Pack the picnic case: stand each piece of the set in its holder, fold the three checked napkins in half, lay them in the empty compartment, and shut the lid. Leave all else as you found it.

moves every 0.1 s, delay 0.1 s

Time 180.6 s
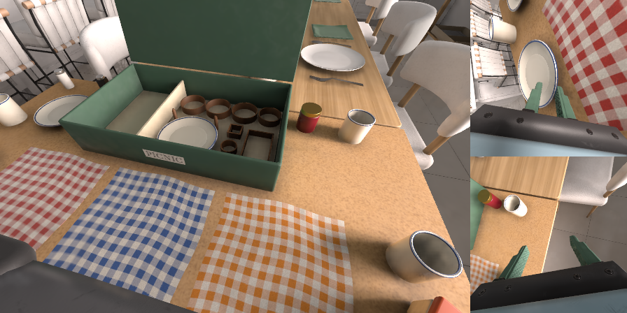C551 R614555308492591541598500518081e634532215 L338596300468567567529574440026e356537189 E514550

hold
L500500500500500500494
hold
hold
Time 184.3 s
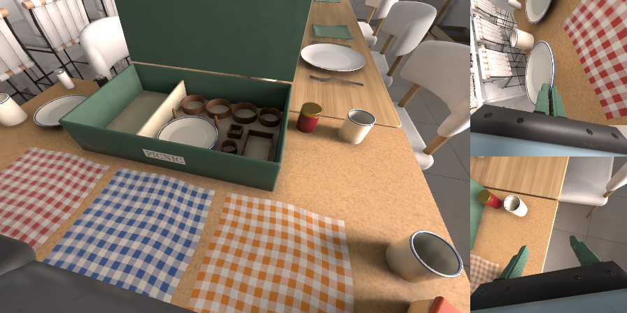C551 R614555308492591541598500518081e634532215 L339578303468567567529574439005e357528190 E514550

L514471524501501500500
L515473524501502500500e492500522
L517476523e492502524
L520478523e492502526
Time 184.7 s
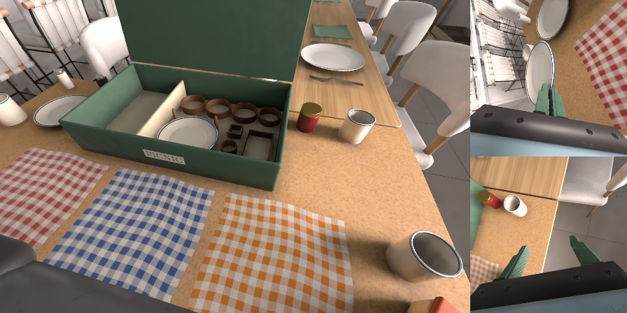C551 R614555308492591541598500518081e634532215 L345566314470567568528574439005e354526199 E514550

L523482521e493502527
L526486520500500501500e494502529
L529491519e495503531
L532495518500499500500e495507534
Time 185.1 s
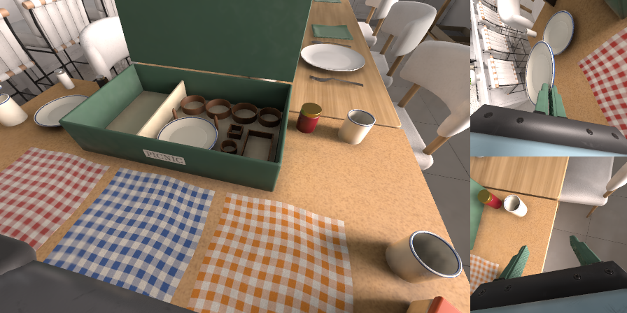C551 R614555308492591541598500518081e634532215 L355558323470567568528574439005e351527211 E514550

L535497518
L535498517500499500500
L536499517500499500500
L536499517500499500500
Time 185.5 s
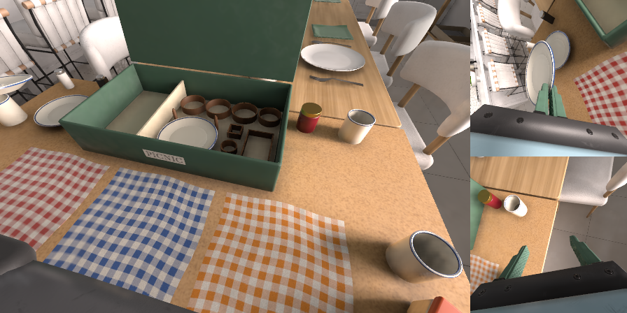C551 R614555308492591541598500518081e634532215 L371557331469568567529574439005e349530228 E514550

L536499516500499500500
L536499515
L537500514500499500500
L537500512500498500500
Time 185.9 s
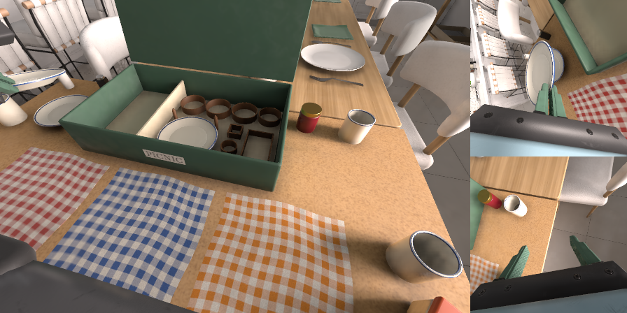C551 R614555308492591541598500518081e634532215 L387556338468568566530573439005e351538248 E514550

L537499510
L537499508500498501500e522515542
L536499506501495500500
L536500504501492500500
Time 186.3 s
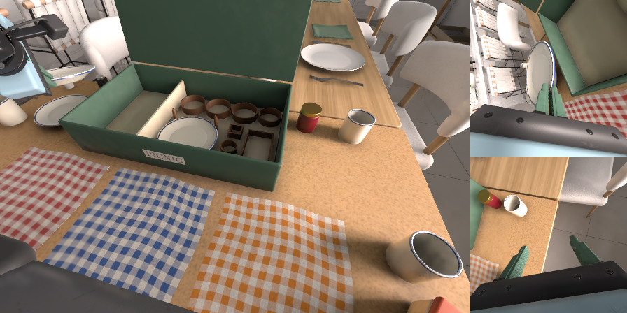C551 R614555308492591541598500518081e634532215 L403556342466568565532573440005e361547268 E514550

L531501502501493500500e524492530
L525500500501494500500e515473518
L521499499501494499500e514468514
L524501498501493499500e517466515
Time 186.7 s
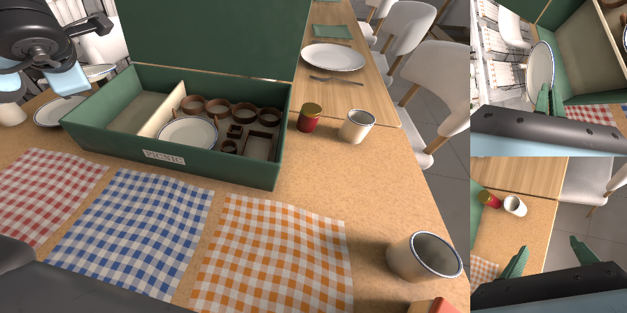C551 R614555308492591541598500518081e634532215 L417556343459567562538574445005e371544282 E514550

L530501497501492500500
L533500496500491500500e530460518
L536500495500491499500e535458517
L537499493501490500500e540464517
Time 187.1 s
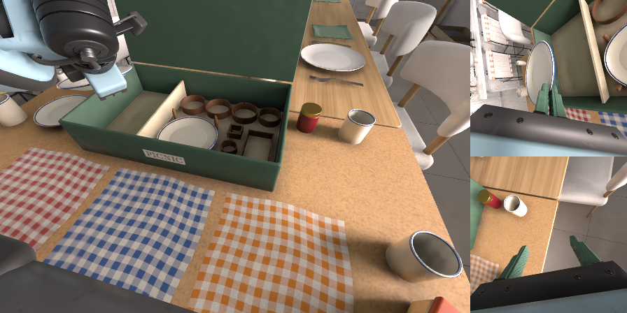C551 R614555308492591541598500518081e634532215 L430556342452567557545574450005e382528290 E514550

L538499492502490500500e545469516
L538500493502490500500e547472513
L538500493501490500500e547476510
L539500493501490500500e548481508
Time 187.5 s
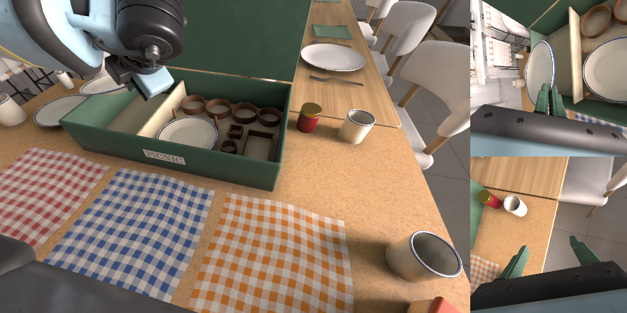C551 R614555308492591541598500518081e634532215 L446557339444566550553575460005e401514297 E514550

L539500493501490499500e547486506
L539500493501490499500e548487503
L539500493501491500500e549489500
L538501494501491500500e547494499
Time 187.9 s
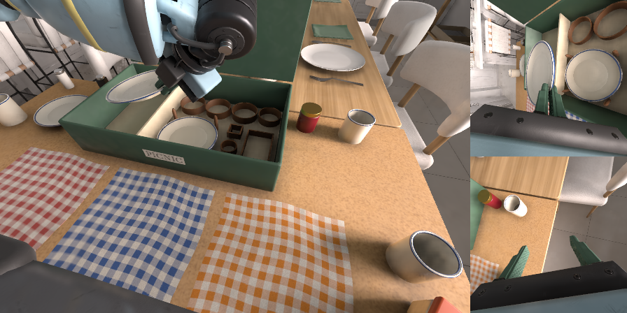C551 R614555308492591541598500518081e634532215 L464557335437566541559575469005e423506299 E514550

L534505494501491500500e543498498
L526511496501491500500e537500497
L515520498501493500500e527501497
L506523500501496501500e516505500
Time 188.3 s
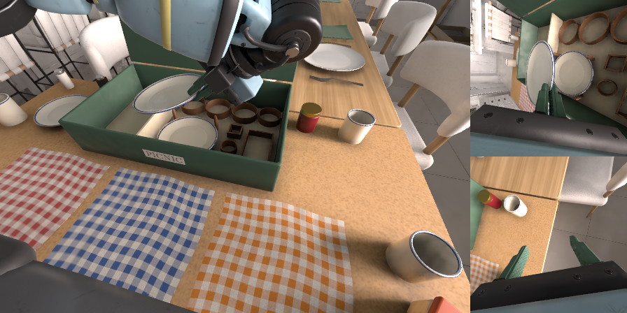C551 R614555308492591541598500518081e634532215 L478559333432566532563575479005e442505299 E514550

L501519501501498501500e508507502
L500513501500499500500
L500506500
hold
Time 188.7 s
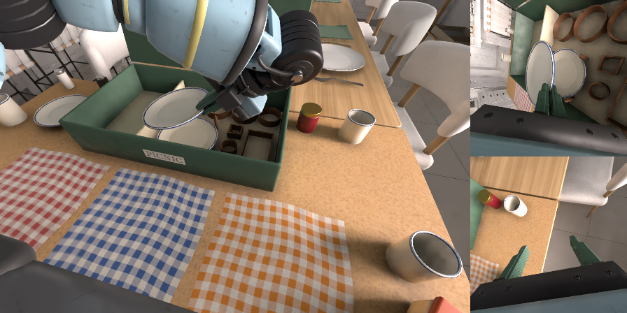C551 R614555308492591541598500518081e634532215 L480568333430565530563575483005e447507299 E514550

hold
hold
L500501500
L501503501
L502505501
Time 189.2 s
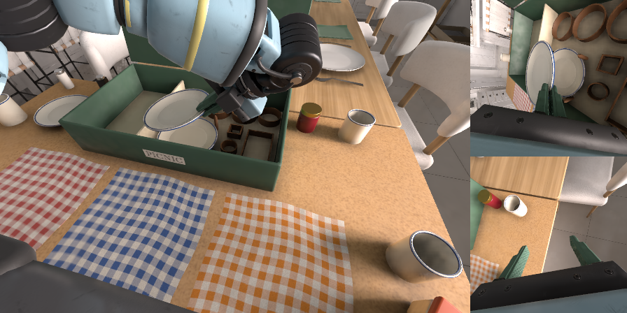C551 R614555308492591541598500518081e634532215 L480569333430566530563575482005e446508299 E514550

L503505501
L502505501
L502505501
L502505501
